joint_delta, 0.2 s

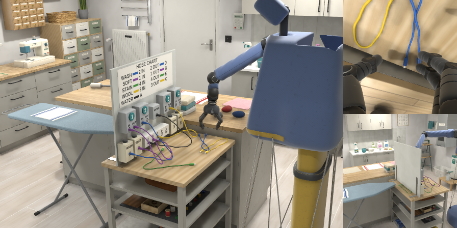R joints 88 64 -119 101 -56 -14 100, 687 -543 94, 12 -8 -99, 91 41 8, 75, tips 0 -50 176, 15 48 178, -15 48 178. Torso joints 891. Base. Camera -516 1993 1134, 49 -81 -32, -86 -51 -2

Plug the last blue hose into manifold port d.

R516457505471447525476499t500500500i500499500m500500500 B500500500
